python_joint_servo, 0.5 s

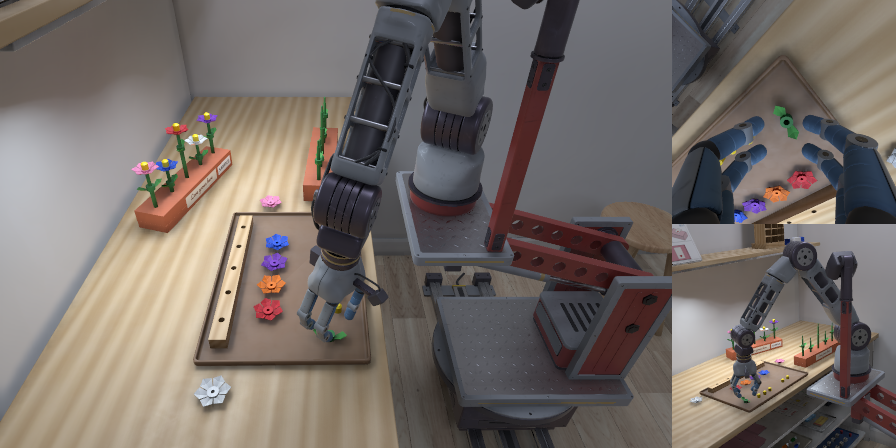R joints -59 29 116 -11 36 17, 575 399 54, 9 -7 -99, 63 77 0, 42, tips 18 -29 147, 18 29 146, -18 29 147, -18 -29 147. Torso joints 358. Base. Camera 576 927 658, -1 -80 -60, -100 1 1
arm.servo_j([-1.028, 0.504, 2.031, -0.198, 0.631, 0.303])
arm.gripper.move(0.042)
arm.move_thumb(0.018, -0.029, 0.147)
arm.move_index(0.018, 0.029, 0.146)
arm.move_middle(-0.018, 0.029, 0.147)
arm.move_ring(-0.018, -0.029, 0.147)
torso.move(0.358)
base.move(0.000, 0.000, 0.000)

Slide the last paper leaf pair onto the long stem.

arm.servo_j([-0.967, 0.507, 2.010, -0.050, 0.614, -0.227])
